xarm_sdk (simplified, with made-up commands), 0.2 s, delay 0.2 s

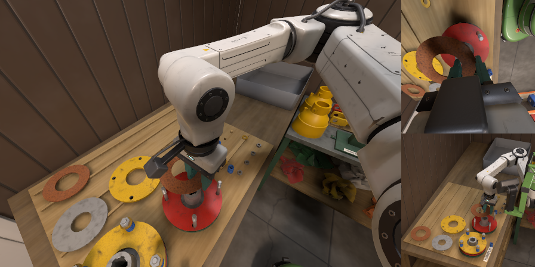R 607 -10 979, 0 0 -100, -100 0 0, 33. Base. Camera 493 130 1302, 44 -56 -70, -79 -62 0
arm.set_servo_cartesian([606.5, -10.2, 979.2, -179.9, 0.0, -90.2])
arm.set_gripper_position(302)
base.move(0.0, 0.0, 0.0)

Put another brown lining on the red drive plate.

arm.set_servo_cartesian([573.2, 2.1, 968.7, -180.0, 0.0, -90.2])
arm.set_gripper_position(0)
base.move(0.1, 0.0, 0.0)
